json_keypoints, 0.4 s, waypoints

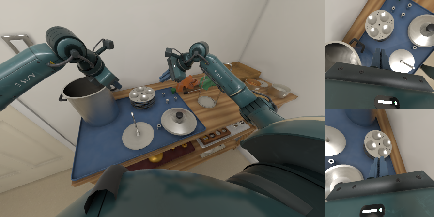R 562 -208 201, 50 51 -70, 85 -13 51, 4. L 539 1 228, 40 -35 -85, -88 -42 -24, 3. Base. Camera 105 -30 480, 66 -26 -70, -37 -93 0
{"right": {"points": [502.4, -269.6, 285.4, 551.7, -206.6, 195.1, 572.5, -209.8, 207.5]}, "left": {"points": [491.4, 43.0, 329.9, 529.4, -3.6, 225.4, 549.6, 6.0, 231.0]}, "base": [0.0, 0.0, 0.000]}

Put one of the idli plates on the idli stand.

{"right": {"points": [639.9, -249.0, 257.6, 682.3, -205.4, 153.3, 703.7, -198.3, 168.5]}, "left": {"points": [527.3, -32.9, 252.9, 576.4, -36.4, 142.7, 596.3, -23.3, 154.3]}, "base": [-0.1, 0.0, 0.000]}
